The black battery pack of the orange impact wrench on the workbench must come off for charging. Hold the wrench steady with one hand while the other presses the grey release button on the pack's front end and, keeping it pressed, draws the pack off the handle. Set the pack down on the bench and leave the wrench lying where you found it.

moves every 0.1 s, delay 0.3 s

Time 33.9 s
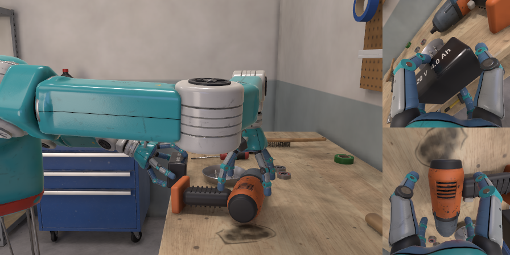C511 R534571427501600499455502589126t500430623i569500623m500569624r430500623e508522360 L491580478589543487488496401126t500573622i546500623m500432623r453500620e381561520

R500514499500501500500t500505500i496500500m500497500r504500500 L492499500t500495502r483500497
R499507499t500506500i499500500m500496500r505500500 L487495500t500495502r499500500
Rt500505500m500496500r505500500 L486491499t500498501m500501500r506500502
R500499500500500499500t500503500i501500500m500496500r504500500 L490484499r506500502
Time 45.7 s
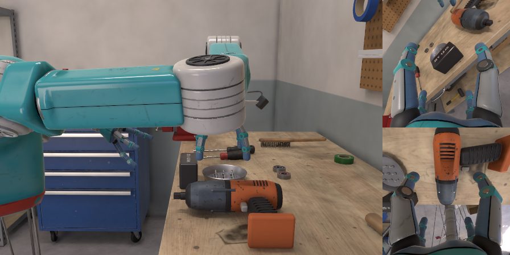C511 R519553430500600500428500430125t500431623i569500623m500569623r430500623e508513360 L467560478590541487487496401126t500573623i573500623m500427623r427500623e368559532

done
